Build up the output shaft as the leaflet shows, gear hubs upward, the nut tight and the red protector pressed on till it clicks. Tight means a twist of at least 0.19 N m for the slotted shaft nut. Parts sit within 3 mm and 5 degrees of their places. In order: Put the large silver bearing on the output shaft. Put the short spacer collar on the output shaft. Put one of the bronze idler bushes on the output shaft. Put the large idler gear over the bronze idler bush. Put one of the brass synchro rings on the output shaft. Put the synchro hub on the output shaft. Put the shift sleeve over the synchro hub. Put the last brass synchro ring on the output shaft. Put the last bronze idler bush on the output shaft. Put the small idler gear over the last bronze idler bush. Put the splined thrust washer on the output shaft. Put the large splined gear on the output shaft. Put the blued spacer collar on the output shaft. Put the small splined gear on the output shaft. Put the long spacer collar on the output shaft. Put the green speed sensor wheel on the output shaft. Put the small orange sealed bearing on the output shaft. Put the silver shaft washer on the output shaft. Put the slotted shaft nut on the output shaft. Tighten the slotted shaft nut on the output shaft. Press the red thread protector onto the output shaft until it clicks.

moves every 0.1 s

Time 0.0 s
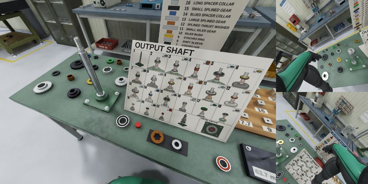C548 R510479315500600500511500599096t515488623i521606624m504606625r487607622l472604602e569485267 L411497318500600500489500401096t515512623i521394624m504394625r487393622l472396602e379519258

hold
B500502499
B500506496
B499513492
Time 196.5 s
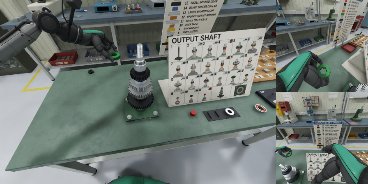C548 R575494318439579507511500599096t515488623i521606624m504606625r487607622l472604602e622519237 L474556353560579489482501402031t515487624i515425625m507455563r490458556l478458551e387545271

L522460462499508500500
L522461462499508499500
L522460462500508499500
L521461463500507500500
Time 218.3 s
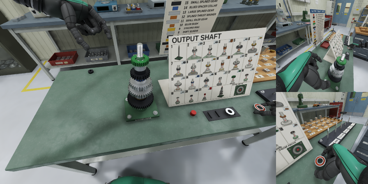C548 R635605313466579551583500556034t516513624i515580625m506543574r490540566l479539560e625533197 L470533330550579463441499419047t515496624i515411625m507456575r490460566l478461559e386540271

Ri500495500
Rt499504500i500495500
Ri500495500
Rt499504500i500495500
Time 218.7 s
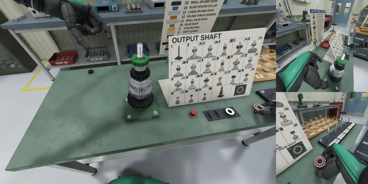C548 R635605313466579551583500556028t516516625i515575625m506543574r490540566l479539560e625533197 L470533330550579463441499419047t515496624i515411625m507456575r490460566l478461559e386539271

Rt499504500i500495500
Rt499505500i500495500
Rt499505500i500495500
Rt499501500i500498500
Rt499507498i501492498m500500499r500500499l500501499
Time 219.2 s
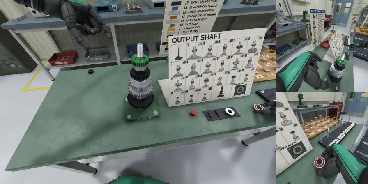C548 R635605313466579551583499556025t516518625i515572626m506543574r490540566l479539560e625533197 L470533330550579463441499419047t515496624i515411625m507456575r490460566l478461559e386539271

Rt500515497i502485496m500500497r500500497l501500497
Rt500520496i502481495l501500497
Ri502483496m500500497r500500497l501500497
Rt500520496i502483496m500500497r500500497l501500497
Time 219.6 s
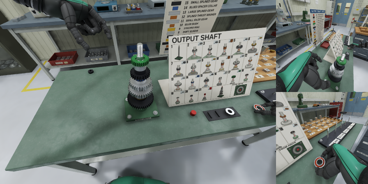C548 R635605313466579551583500556022t516519624i516570625m506543570r490540562l479539556e625533197 L470533330550579463441499419047t515496624i515411625m507456575r490460566l478461559e386539271

Rm500500497r500500497
R500499500i502482495m500500497r500500497l500500498
R500492500
R499482500500499500500t500516496i501485496m500500497r500501497l500501498
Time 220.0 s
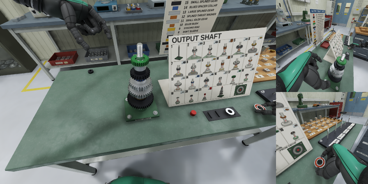C548 R635603313466579551583500556022t515520624i515570625m506543567r491540559l479539554e625533197 L470533330550579463441499419047t515496624i515411625m507456575r490460566l478461559e386539271

R491470501500496500500t501510498i501490498m500500497e497497489
R480463502500493500500t501508499i501492499m500500497l500501498e497495490
R468464504501489500500t502511498i502490498m500501498r499501499l500501499e497495491
R458469505500486500500t502513498i502488497
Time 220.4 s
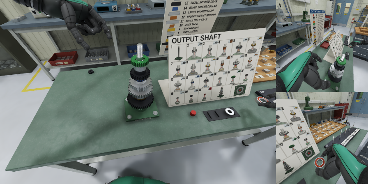C548 R626590314461579547576499565023t515519624i515571626m506544563r490541557l479541551e624531193 L470533330550579463441499419047t515496624i515411625m507456575r490460566l478461559e386539271

R453474505500484500500t502515497i502486496m500501499r499501499l500501499
R452471507501483500500t502517497i502484496r500502499
R452473505500483501500t502519496i502483495
R452473505500483501500i502482495
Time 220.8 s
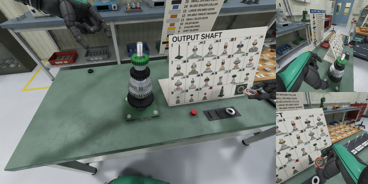C549 R606578315451579537560500580023t516520624i516570625m506545563r490543556l478542551e624529193 L470533330550579463441499419047t515496624i515411625m507456575r490460566l478461559e386539271

R452473505500483500500t502519496
R452473506500483500500
R452472506500483501500
R452473506500483501500
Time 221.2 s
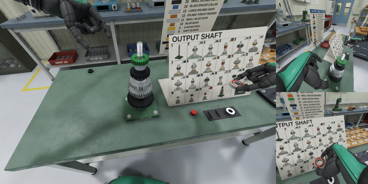C549 R586567317443579524539500592023t516520624i515570625m506545563r490543556l478542551e625530199 L470533330550579463441499419047t515496624i515411625m507456575r490460566l478461559e386539271

R452473505500483500500
R451473505500483500500
R451472506500484501500
R451473506500484501500e501502538
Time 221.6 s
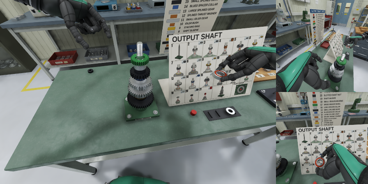C549 R566557319439579510517500599023t516520624i515570625m506545563r490543556l478542551e627532211 L470533330550579463441499419047t515496624i515411625m507456575r490460566l478461559e386539271

R452473506501483500500e500498540
R452473505501483500500e496495543
R452473505500484500500
R451474506500484500500
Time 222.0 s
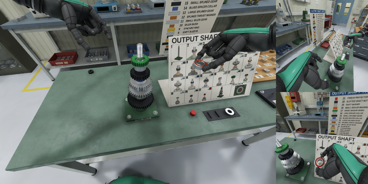C548 R546547321439579496493500600023t516520624i515570625m506545563r490543556l478542551e626531228 L470534330550579463441499419047t515496624i515411625m507456575r490460566l478461559e386540271

R451473506500484501500
R451473505500483501500
R451472505500484501500
R451473505500484500500
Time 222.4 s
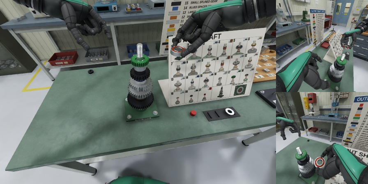C548 R526536322441579482470500595023t516520624i515570625m506545563r490543556l478542551e619529248 L470533330550579463441499419047t515496624i515411625m507456575r490460566l478461559e386540271

R453474505501485500500e472487542
R457476504501486500500
R468482503500489501500
R479489502500493501500
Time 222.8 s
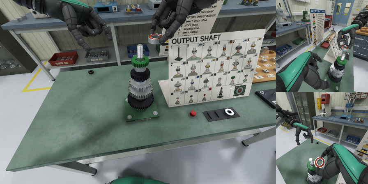C548 R511528324446579471453500588023t516520624i515570625m506545563r490543556l478542551e608525264 L470534330550579463441499419047t515496624i515411625m507456575r490460566l478461559e386540271

R490494501
hold
hold
hold
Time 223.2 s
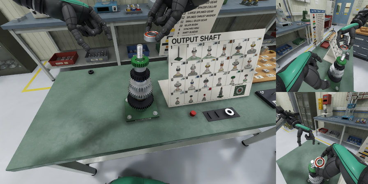C548 R509527324446579471452499588023t516520624i515570625m506545563r490543556l478542551e606525266 L470534330550579463441499419047t515496624i515411625m507456575r490460566l478461559e386540271

hold
hold
Rt503519496
hold
hold
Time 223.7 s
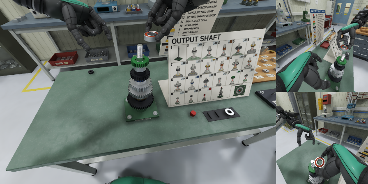C548 R509527324446579471452499588023t517520624i515570625m506545563r490543556l478542551e606525266 L470534330550579463441499419047t515496624i515411625m507456575r490460566l478461559e386540271

R492500496
R484501492499500501500
R479503490
R481506491499500501500
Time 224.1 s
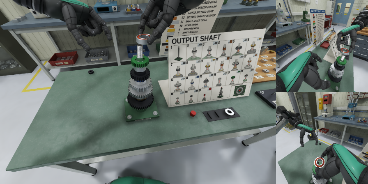C548 R503528321445578470452500588023t517520624i515570625m506545563r490543556l478542551e605525267 L470534330550579463441499419047t515496624i515411625m507456575r490460566l478461559e386540271

R488509494
R496511498
R500516500
R501520499
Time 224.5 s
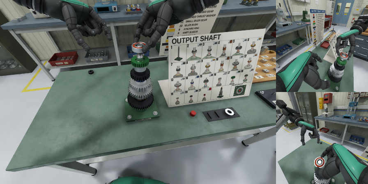C548 R501534320445578470452500588023t517520624i515570625m506545563r490543556l478542551e605526267 L470534330550579463441499419047t515496624i515411625m507456575r490460566l478461559e386540271

R501518499
R500514499e503504498
R500511500e502500498
R500510500
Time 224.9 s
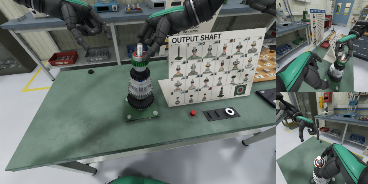C548 R501539320445578470452500588023t517520624i515570625m506545563r490543556l478542551e606528266 L470534330550579463441499419047t515496624i515411625m507456575r490460566l478461559e386540271

R500505500
hold
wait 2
Rt500520496i502483496
Rt500510498i501491498
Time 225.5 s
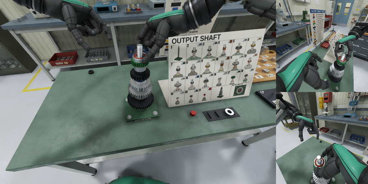C548 R501540320444578470452499588023t517520624i516570625m506545563r490543556l478542551e606529266 L470534330550579463441499419047t515496624i515411625m507456575r490460566l478461559e386540271

R500501499t500499500i500499500
R500500500i500501500
Rt500499500i500501500
Rt500498500i500502500
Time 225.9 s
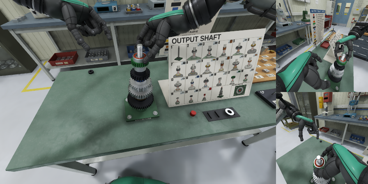C548 R501540320445578470452500588026t518517624i516572625m506545563r490543556l478542551e606529266 L470534330550579463441499419047t515496624i515411625m507456575r490460566l478461559e386540271

R500499499t500498500i500503500
R503498501t499492500i500510500m500499504r500499504l500499503
R510497505t498494500m500499506
R522496510t498498500i500504500m500500507r500497504l501498506
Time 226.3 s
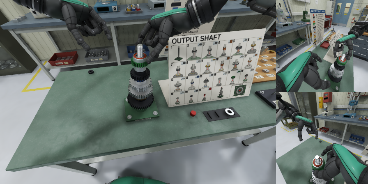C548 R504540321445578470452500588037t516511624i515581625m506544567r490542559l478540554e607529266 L470534330550579463441499419047t515496624i515411625m507456575r490460566l478461559e386540271

R535497512500502499500t499499500i500503500m500500506r500499505l500499504
R543503508501504498500t499500500i499501500m500500505r500499505l500500502
R547513499501506497500r500500504l500500502
R548521493502508496500t500501500m500500502
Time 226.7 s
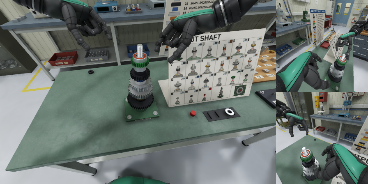C548 R521543323445580474458500591037t515511624i515582625m506544573r490540565l478540558e613531258 L470534330550578463441499419047t515496624i515411625m507456575r490460566l478461559e386540271

R548525491502508495500t500501500
R547526490502508495500t500503500i501497500l501500502
R547526490501509495500t500507500i501493500m500500499r500500499l501500500
R547526490501509495500t500502500i501498500m500500501r500500501l500500501
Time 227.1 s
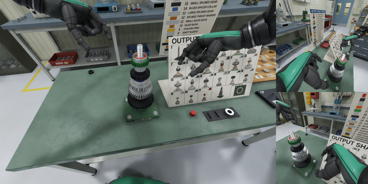C548 R541553320448584483470500595030t515515624i515578625m506544574r490540565l479539559e622534241 L470534330550578463441499419047t515496624i515411625m507456575r490460566l478461559e386540271

R547525491501508495500t500499500i500501500m500500501
R547526490501508495500t500498500r500500501
R547526491501509495500
R547526490500509495500t500501500i500499500
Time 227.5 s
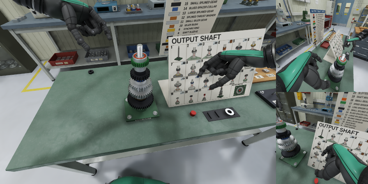C548 R560564317452587491482500598033t515514625i515580625m506544575r490540566l478539560e627534224 L470534330550578463441499419047t515496624i515411625m507456575r490460566l478461559e386540271

R547525491500509495500
R547526490500508495500t500503500i500498500m500500499
R547526491500508494500t500501500i500499500
R547526491500509494500t500503500i500498500
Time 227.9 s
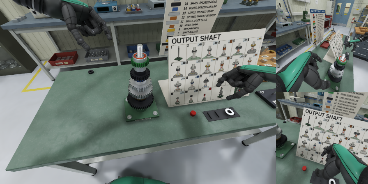C548 R579575313457590496493501600030t515516625i515578625m506544574r490540566l478539560e627532211 L470534330550579463441499419047t515496624i515411625m507456575r490460566l478461559e386540271

R547526491500509495500t499500500i500499500e499498476
R545526491500509495500t500503500i500497500e498501479
R543526492500508495500t499500500i499500500e497499484
R538528492500507496500e498498488
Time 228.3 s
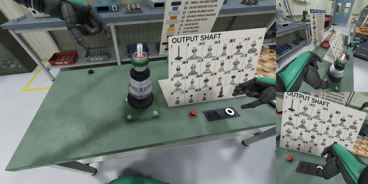C548 R598586310463593501505501600028t515517625i515576625m506544574r490540566l478539560e626531202 L470533330550579463441499419047t515496624i515411625m507456575r490460566l478461559e386539271

R531532493500506497500t500499500i500501500
R520529496500504497500
R510525497
R503516499
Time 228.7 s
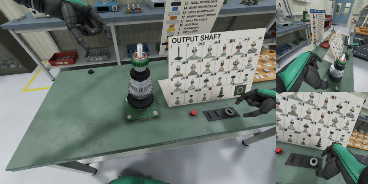C548 R605597308466594503510501599029t515517625i515577625m506544574r490540566l478539560e626531201 L470534330550579463441499419047t515496624i515411625m507456575r490460566l478461559e386540271

hold
R500501500
hold
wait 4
R495502500t500498500i500502500
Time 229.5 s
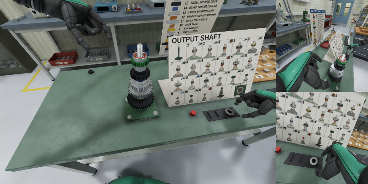C548 R605598308466594503510501599029t515517625i515577625m506544574r490540566l478539560e626531201 L470534330550579463441499419047t515496624i515411625m507456575r490460566l478461559e386540271

R490505501501501500500
R486509501
R486511501
R490512501
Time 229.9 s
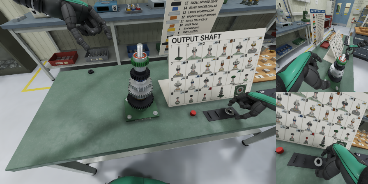C548 R600602309466594504511500599032t515515625i515579625m506544574r490540566l478539560e626532203 L470534330550579463441499419047t515496624i515411625m507456575r490460566l478461559e386540271

R495511500
hold
hold
hold
Rt500506500i500495500
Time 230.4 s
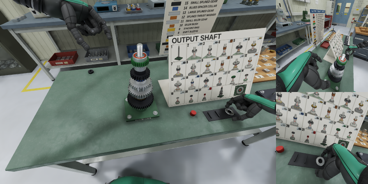C548 R599604309466594504511500599031t515515625i515579625m506544574r490540566l478539560e626532204 L470534330550579463441499419047t515496624i515411625m507456575r490460566l478461559e386540271

R500500500
Ri500495500
Rt500505500i500495500m500500501
Rt500504500i500495500
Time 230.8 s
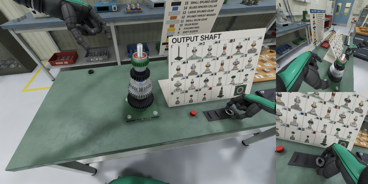C548 R599604309466594504511500599021t515522625i515572625m506544574r490540566l478539560e626532204 L470534330550579463441499419047t515496624i515411625m507456575r490460566l478461559e386540271

Rt500504500i500495500
Rt500505500i500495500
Rt500505500i500499500
Rt501506498i501494498m500500499r500500499
Rt501513496i501487496m500500497r500500497l501500497
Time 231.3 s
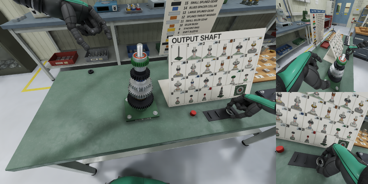C548 R599604309466594504511500599016t515525625i515570625m506544574r490540566l478539560e626532204 L470534330550579463441499419047t515496624i515411625m507456575r490460566l478461559e386540271

Rt501518494i502480494
Rt501517495i502482495m500500497r500500497
Rm500500497r500500497l501500498
R499500500m500500497r500500497l501500498
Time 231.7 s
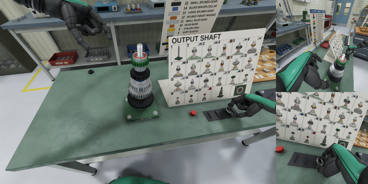C548 R599603309466594504511500599011t515529623i515566624m506544570r490540562l479539556e626532204 L470534330550579463441499419047t515496624i515411625m507456575r490460566l478461559e386540271

R499493500m500500497r500500497l500500498
R498482500m500500497r500500497l500500498
R491470501500498500500t501514496i503483495m500500497l500500498
R481462503500496500500
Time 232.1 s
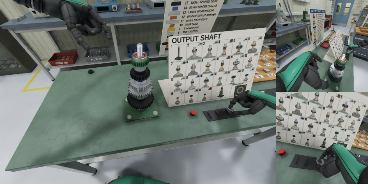C548 R598597309466594504510500599011t516529623i515566625m506544566r491540559l479539553e626531202 L470534330550579463441499419047t515496624i515411625m507456575r490460566l478461559e386540271

R469461505500494500500m500500497r500501498l500501498
R459464507500492500500
R454466507500491500500
R453466507500491500500m500501499r499501499l500501499
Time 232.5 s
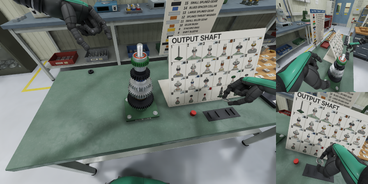C548 R583582311466594500500500600011t516529623i516566625m506544563r491541557l479540552e627532206 L470534330550579463441499419047t515496624i515411625m507456575r490460566l478461559e386540271

R454466507500491501500
R454467507500491501500
R454467508500491500500r500502499l500501500
R454466508500491500500e498500539
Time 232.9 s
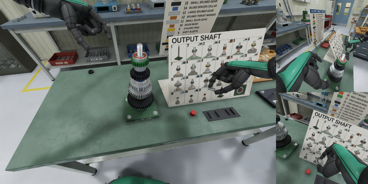C548 R564569314466594496488500599011t516529623i516566625m506545563r490542556l478542551e627534219 L470534330550579463441499419047t515496624i515411625m507456575r490460566l478461559e386540271

R454466507500491501500
R454466507500491501500
R453467507500491501500
R454466507500491500500
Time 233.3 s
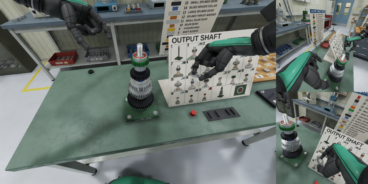C548 R546555317467594492475500597011t516529623i516566625m506545563r490543556l478542551e624532237 L470533330550579463441499419047t515496624i515411625m507456575r490460566l478461559e386540271

R454467507500491500500
R454467507500491500500e477485544
R454466507500491500500
R454466507501491500500
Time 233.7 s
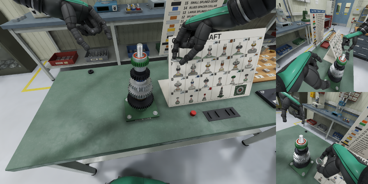C548 R527542320469594487463500593011t516529623i516566625m506545563r490543556l478542551e615527255 L470534330550579463441499419047t515496624i515411625m507456575r490460566l478461559e386540271

R456469506501492501500
R460471506500493501500
R470477504500494501500
R479485503
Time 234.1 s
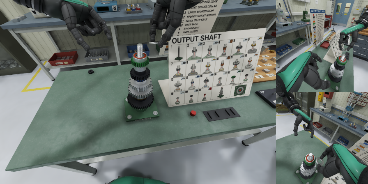C548 R511530322470594484453500588011t516529623i516566625m506545563r490543556l478542551e603521268 L470534330550579463441499419047t515496624i515411625m507456575r490460566l478461559e386540271

R490493501501498500500
hold
hold
hold
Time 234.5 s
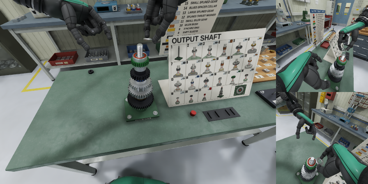C548 R508529322470594484452500588011t516529623i516566625m506545563r490543556l478542551e601520269 L470534330550579463441499419047t515496624i515411625m507456575r490460566l478461559e386540271

hold
R500499500t500513497i502482494
hold
hold
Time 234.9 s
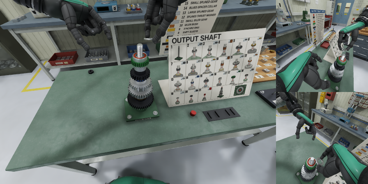C548 R508528322470594484452500588012t516528624i515565625m506545563r490543556l478542551e601520269 L470534330550579463441499419047t515496624i515411625m507456575r490460566l478461559e386540271

hold
R500500499501500500500
R500500499503500500500
R500500499506500499500
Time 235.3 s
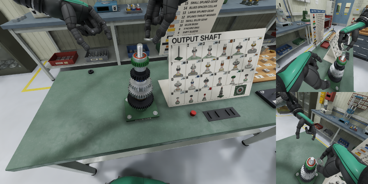C548 R509529322470594487452497588012t516528624i515565625m506545563r490543556l478542551e602521269 L470534330550579463441499419047t515496624i515411625m507456575r490460566l478461559e386540271

R500499498509500499500
R500499497511500499500
R500499497512500499500
R500500497513500499500
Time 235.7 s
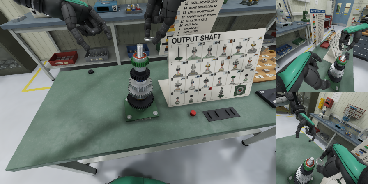C548 R508528322472596501452485586012t516528624i515565625m506545563r490543556l478542551e604521267 L470534330550579463441499419047t515496624i515411625m507456575r490460566l478461559e386540271

R500500497512500500500
R500501497510500500500
R500500498508500500500
R500500499506500500500
